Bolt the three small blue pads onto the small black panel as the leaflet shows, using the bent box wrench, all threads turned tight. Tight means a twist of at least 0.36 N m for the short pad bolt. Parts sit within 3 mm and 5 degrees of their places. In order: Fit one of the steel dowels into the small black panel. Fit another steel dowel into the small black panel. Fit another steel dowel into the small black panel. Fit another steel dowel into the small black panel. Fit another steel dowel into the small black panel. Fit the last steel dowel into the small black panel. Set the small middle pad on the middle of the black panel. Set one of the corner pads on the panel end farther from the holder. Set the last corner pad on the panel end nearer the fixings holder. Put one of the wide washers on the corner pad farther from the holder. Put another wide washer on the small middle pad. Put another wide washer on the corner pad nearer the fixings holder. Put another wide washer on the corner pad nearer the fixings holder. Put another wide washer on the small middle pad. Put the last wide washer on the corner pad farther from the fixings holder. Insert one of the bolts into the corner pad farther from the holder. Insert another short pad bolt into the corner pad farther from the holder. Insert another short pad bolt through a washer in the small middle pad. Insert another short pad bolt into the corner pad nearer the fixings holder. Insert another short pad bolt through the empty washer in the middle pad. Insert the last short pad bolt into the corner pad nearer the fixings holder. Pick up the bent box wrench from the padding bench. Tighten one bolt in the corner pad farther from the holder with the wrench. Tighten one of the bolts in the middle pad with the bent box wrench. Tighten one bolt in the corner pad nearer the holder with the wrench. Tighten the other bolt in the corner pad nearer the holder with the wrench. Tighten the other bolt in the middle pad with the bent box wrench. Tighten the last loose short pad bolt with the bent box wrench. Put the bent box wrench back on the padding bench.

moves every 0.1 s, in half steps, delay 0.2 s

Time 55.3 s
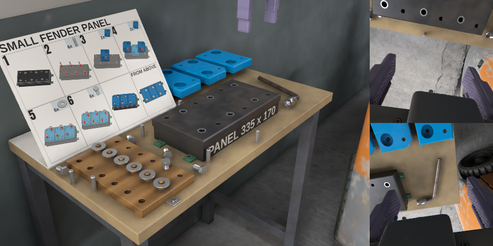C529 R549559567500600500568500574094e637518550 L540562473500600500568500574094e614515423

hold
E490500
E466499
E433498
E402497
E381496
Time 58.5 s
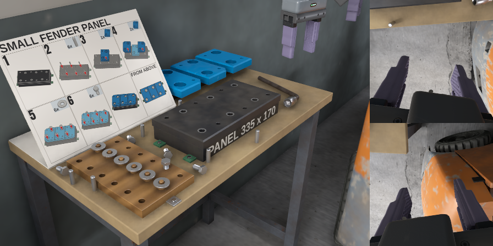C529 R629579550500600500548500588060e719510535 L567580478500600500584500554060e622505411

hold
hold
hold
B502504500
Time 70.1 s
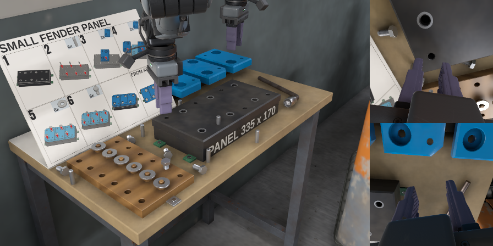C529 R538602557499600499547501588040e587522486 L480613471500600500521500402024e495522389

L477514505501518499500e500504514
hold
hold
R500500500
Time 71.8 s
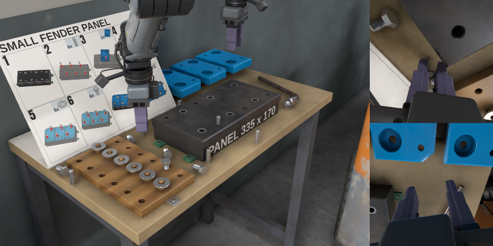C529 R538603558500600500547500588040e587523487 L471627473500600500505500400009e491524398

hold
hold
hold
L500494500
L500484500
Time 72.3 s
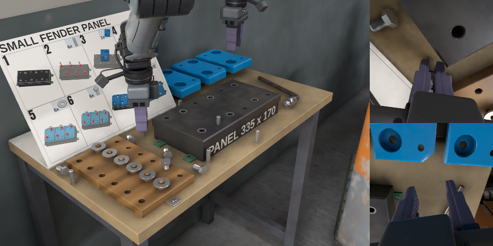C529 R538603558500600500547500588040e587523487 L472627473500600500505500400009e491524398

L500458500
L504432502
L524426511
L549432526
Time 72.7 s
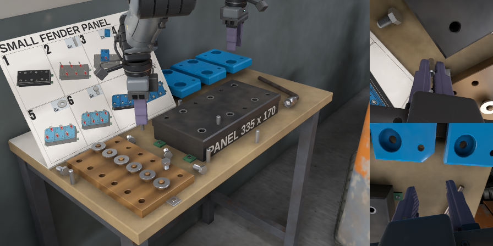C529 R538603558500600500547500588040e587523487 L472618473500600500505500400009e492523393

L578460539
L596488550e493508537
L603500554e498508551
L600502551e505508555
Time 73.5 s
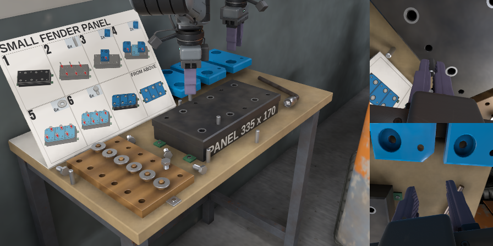C529 R538603558500600500547500588040e587523487 L505610490500600500505500400009e492525406

L499500499
hold
hold
L500504500
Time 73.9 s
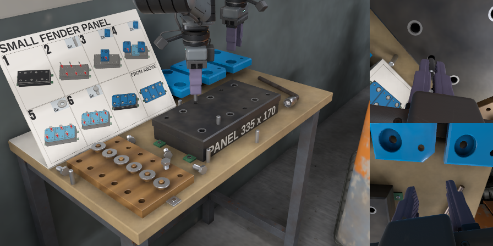C529 R538603558500600500547500588040e587523487 L506610491500600500505500400009e493525406

L500510500
L500512500
L500510500
L500514500
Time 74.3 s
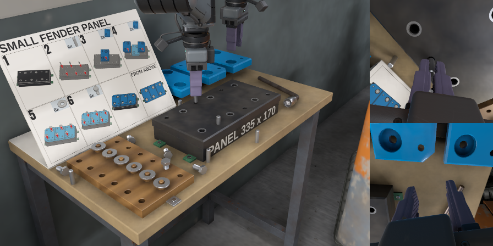C529 R538603558500600500547500588040e587523487 L506612491500600500505500400009e493525407

L500516500
L500516500
L500514500
hold
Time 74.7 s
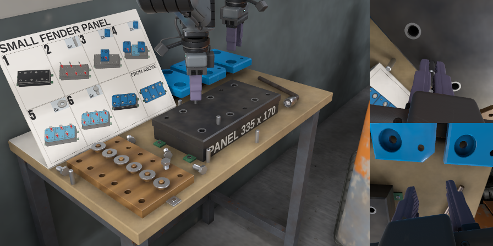C529 R538603558500600500547500588040e587523487 L506615491500600500505500400009e494525408

hold
L499502499500500500515
hold
hold
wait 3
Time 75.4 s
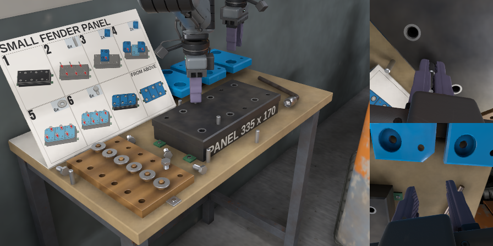C529 R538603558500600500547500588040e587523487 L506616491500600500505500400021e494525408

hold
hold
hold
L500482500
L497466497500500500503
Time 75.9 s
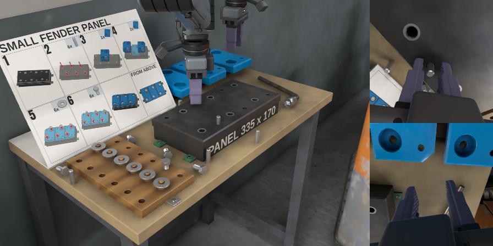C529 R538603558500600500547500588040e587523487 L506616490500600500505500400024e494525408

L484464482500504500500
L464472462500508500500
L440492439500514500500
L422510422500518500500e495486425
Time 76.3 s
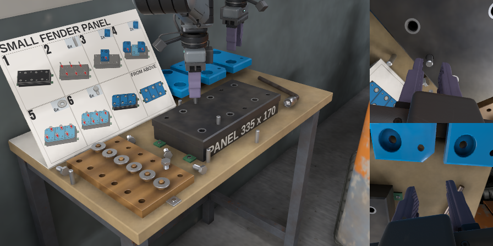C529 R538603558500600500547500588040e587523487 L503609488500600501503501400027e491525401

L415516415500520500500e502482427
L418516415500520500500e504480431
L415516415499518501500e503480439
L415516415499518501500
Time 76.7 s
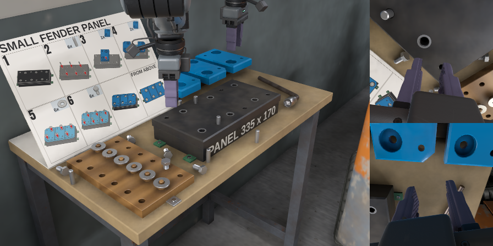C529 R538603558500600500547500588040e587522487 L486611470500600501489501401027e491521385

L415514418500520500500
L415514415500520500500
L415516415500518500500e495484469
L415516415500518500500e488486473
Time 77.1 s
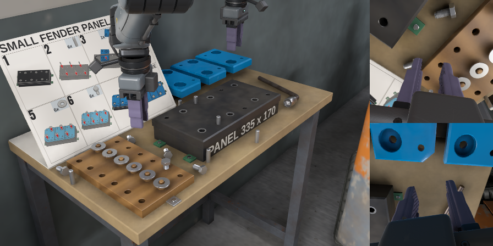C529 R538603558500600500547500588040e587522487 L467614452500600500474500403027e491517374

L418514418500520500500e474488475
L419514420500518500500e465488478
L431512433500514500500e467488482
L449508449499512501500e472490488
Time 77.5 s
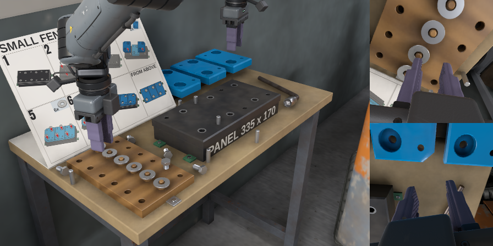C529 R538603558500600500547500588040e587523487 L449618433500600500460500408027e486514368

L473504474
L492502494500502500500
hold
hold
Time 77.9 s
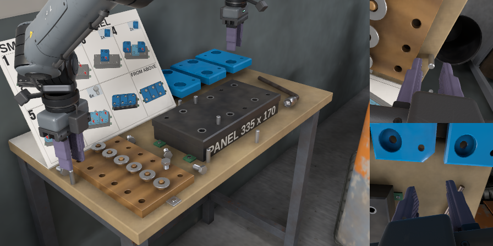C529 R538603558500600500547500588040e587522487 L440619423500600500454500411027e482512367

L494514503
L490530504
L493534504
L496530501500500500494
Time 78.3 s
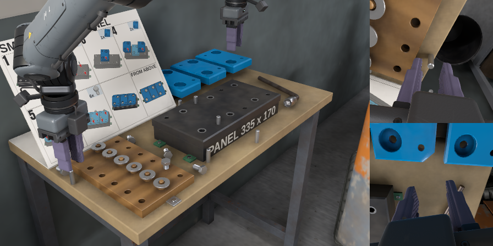C529 R538603558500600500547500588040e587522487 L439622424500600500454500411027e480513369

L500518500
hold
hold
hold
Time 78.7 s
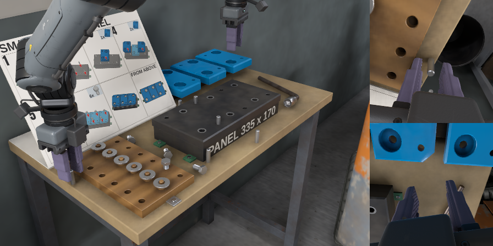C529 R538603558500600500547500588040e587522487 L438627424500600500453500411027e479514371

L500500500500500500494
hold
L500500500500500500495
hold
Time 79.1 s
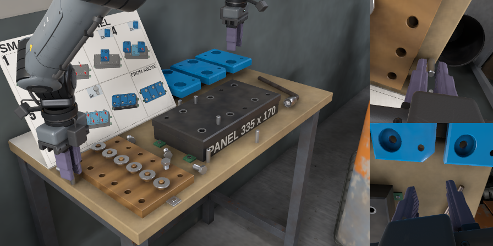C529 R538603558500600500547500588040e587522487 L438627424500600500453500411015e479514371

L500500500500500500497
hold
hold
hold
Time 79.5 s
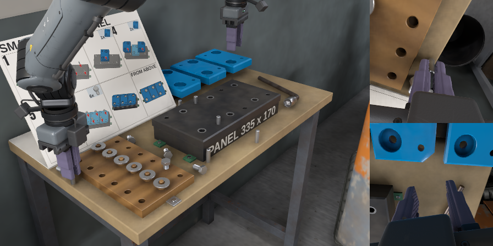C529 R538603558500600500547500588040e587522487 L438627424500600500453500412008e479514371

L500500500500500500497
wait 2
L500494500
L501484501500498500500
L508464506500492500500
L519448518500484500500e537498490
L547456541500466500500e561508506
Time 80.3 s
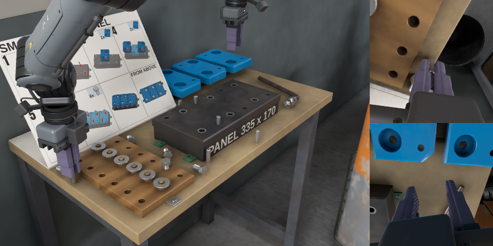C529 R538603558500600500547500588040e587522487 L438624424500600500455500411008e480513369

L571472565500448500500e571514524
L582480576500440500500e568514529
L581482578500440500500e557510529
L580482573500440500500
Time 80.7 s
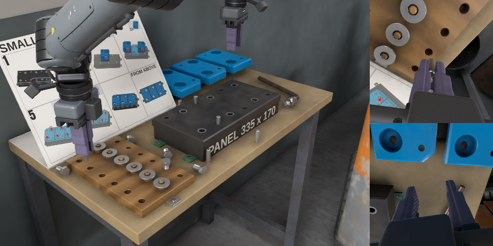C529 R538603558500600500547500588040e587523487 L450615435500600500484500401008e495516372

L580482573500440500500
L581484575500440500500
L578482575500440500500
L578482572500442500500
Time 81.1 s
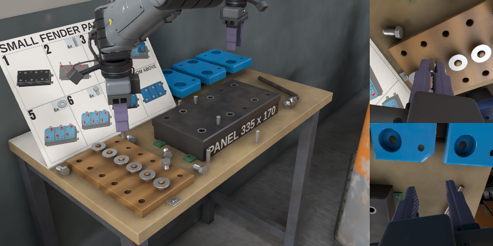C529 R538603558500600500547500588040e587522487 L468611452500600500530500405008e501517378

L571486567500446500500
L553500551500458500500e506514544
L534512534500472500500
L516510515
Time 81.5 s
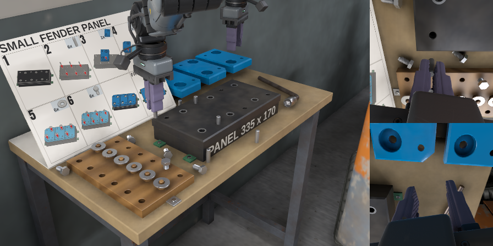C529 R538603558500600500547500588040e587522487 L484608468500600500567500426008e501521387

L503504503500496500500
hold
hold
L501504501500502500500
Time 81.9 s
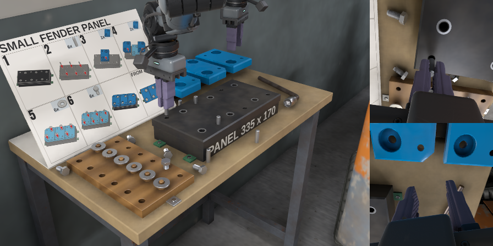C529 R538603558500600500547500588040e587522487 L487610470500600500574500433008e502521389

L501510501
L500512500
L500512500
L500514500
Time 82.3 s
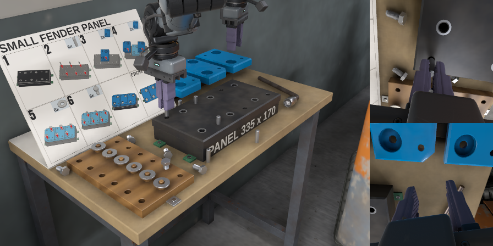C529 R538603558500600500547500588040e587522487 L488611471500600500573500432008e502521390

L501516499
L501516499
L501514499500500500504
hold
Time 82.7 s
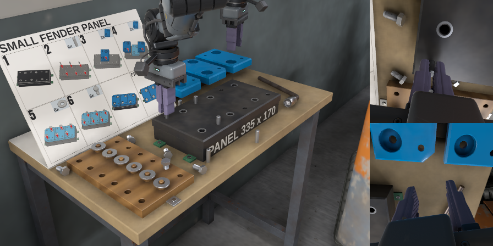C529 R538603558500600500547500588040e587522487 L488615470500600500573500432008e503521391

hold
hold
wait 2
L500502500500500500515
hold
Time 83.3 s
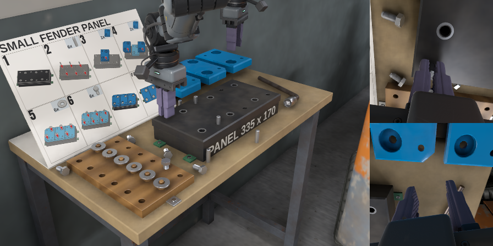C529 R538603558500600500547500588040e587522487 L488616470500600500573500432009e503522391

hold
L500500500
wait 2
R475508474500488500486 L500482500
R451516445500476500500 L499466496500500500517
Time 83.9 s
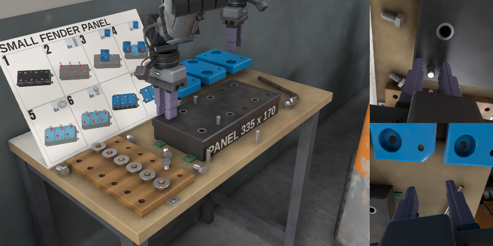C529 R538603558500600500547500588040e587522487 L488616470500600500573500432024e503522392

R435522424500468500500 L489462477
R425524417500462500500 L482464457
R421524412500460500500 L470474430
R421524412500460500500 L462486407e542464433
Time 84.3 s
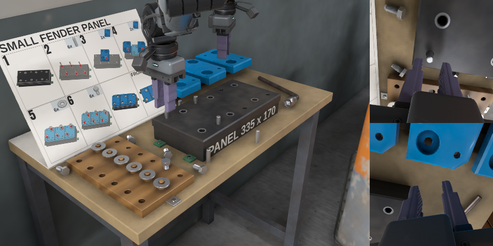C529 R525607543500600500525500597026e593522492 L486608466500600500573500432039e502520384

R421524410499460501500 L458490397e557458438
R421524412499460501500 L458488397
R418524412499462501500 L455488399500500500500
R425524417500464500500 L458488402
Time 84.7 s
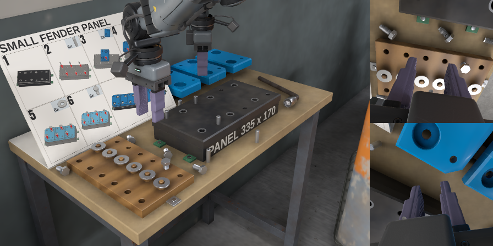C529 R507613523500600500494500600026e588524502 L477605444500600500573500432041e513511371

R441528434500470500500 L466490417
R460528455499480501500 L475494438
R479516478499490501500 L487496471
L496498490
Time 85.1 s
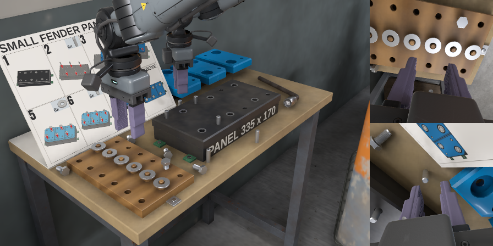C529 R494619508500600500472500596026e576525506 L469603425500600500573500432041e525504369

hold
hold
R506516500
R513532502
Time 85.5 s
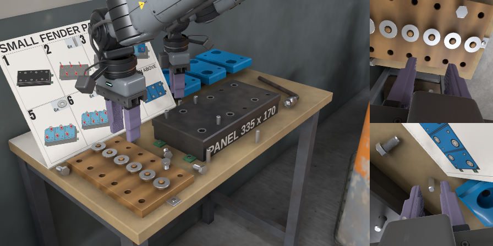C529 R494619507500600500470500596026e575525506 L469602424500600500573500432041e526504369

R510534502 L501502501
R503528500500500500494
R500516500
hold
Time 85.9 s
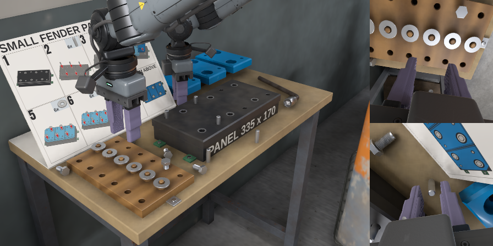C529 R495626508500600500470500596026e573525507 L469603424500600500573500432041e526504369

hold
R500500500
R500500500500500500494
hold
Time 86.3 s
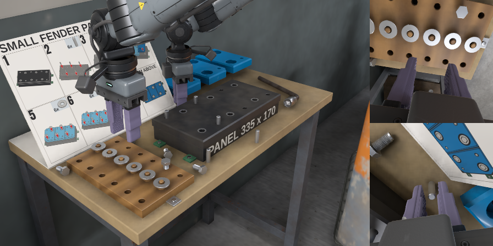C529 R495627508500600500470500596020e573525507 L469603424500600500573500432041e526504369

R500500500500500500495
hold
R500500500500500500497
hold
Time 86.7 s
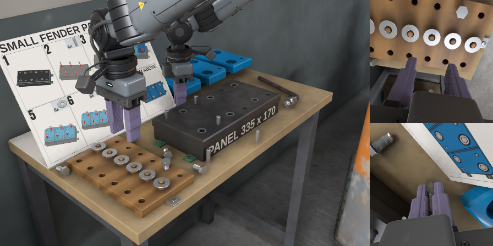C529 R495627508500600500470500596009e573525507 L469603424500600500573500432041e526504369

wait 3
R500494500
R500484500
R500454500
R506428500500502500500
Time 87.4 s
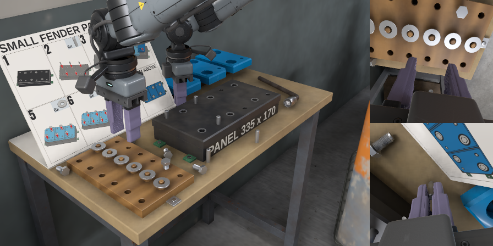C529 R495626508500600500470500596008e574525507 L469603424500600500573500432041e526504369

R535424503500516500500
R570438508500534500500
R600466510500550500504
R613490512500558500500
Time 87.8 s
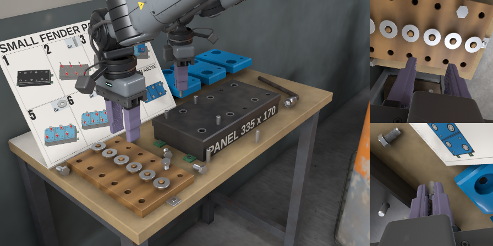C529 R500611508500600500479500598010e588524503 L469603424500600500573500432041e526504369

R599506509500550500504
R570514508501536499500
R535510505501520499500
hold
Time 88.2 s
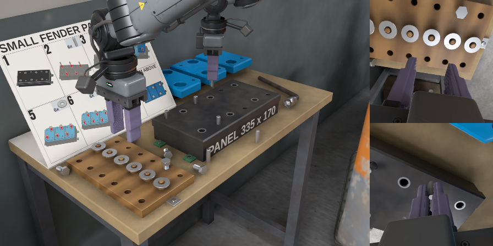C529 R522609510499600500517500599008e605518496 L469603424500600500573500432041e526504369

hold
hold
hold
hold
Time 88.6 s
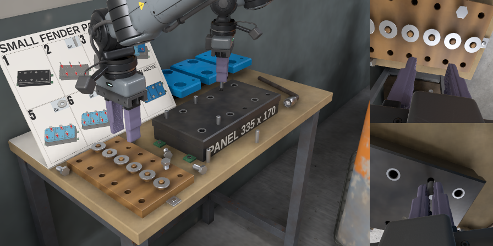C529 R525610511500600500522500597008e606518496 L469603424500600500573500432041e526504369

R499504499
R499510499
R499512499
R499510499
R500514500
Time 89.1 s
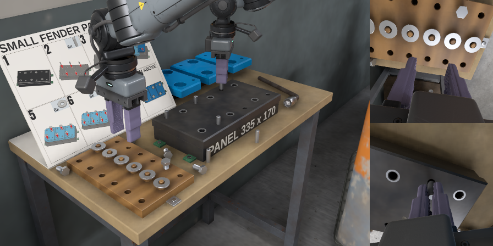C529 R525612511500600500522500597008e605518496 L469603424500600500573500432041e526504369

R500518500
R500516500
R500512500
R500508500
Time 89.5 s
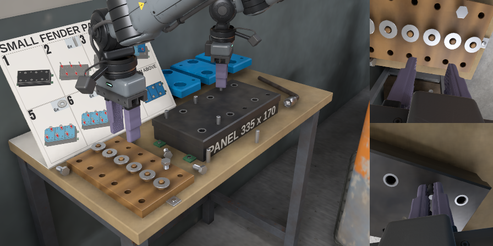C529 R525615511500600500522500597008e604519496 L469603424500600500573500432041e526504369

hold
hold
R500504500500500500516
hold
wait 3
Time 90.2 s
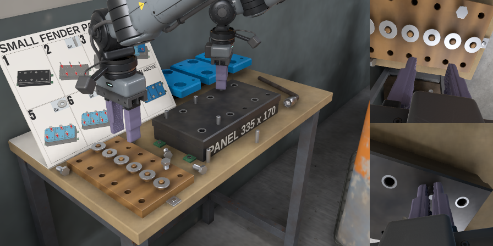C529 R525616511500600500522500597008e604519496 L469603424500600500573500432041e526504369

hold
hold
hold
R500466500
R502440496
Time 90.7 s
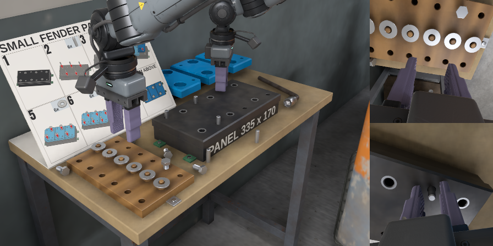C529 R525616511500600500522500597024e604519496 L469603424500600500573500432041e526504369

R511458476500506500500
R519490450499516499500
R530510417499526499500
R537516397500534500500
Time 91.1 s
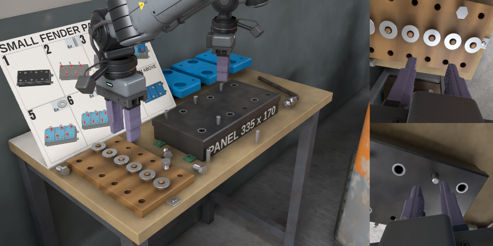C529 R527608505500600500528500596024e609516495 L469603424500600500573500432041e526504369

R542518390500536500500
R543518388500536500500
R540518391500536500500e506490456
R537520399500534500500
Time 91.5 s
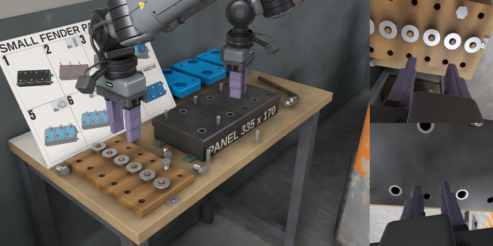C529 R536612482500600500552500585024e613514493 L469603424500600500573500432041e526504369

R525530427500524500500
R514538462500512500500
R506526486
hold
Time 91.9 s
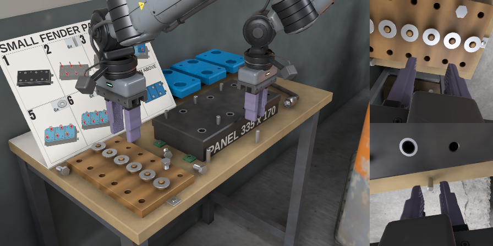C529 R542618465500600500567500574024e612513483 L469603424500600500573500432041e526504369

hold
hold
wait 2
R503516494
R507530490501502501500
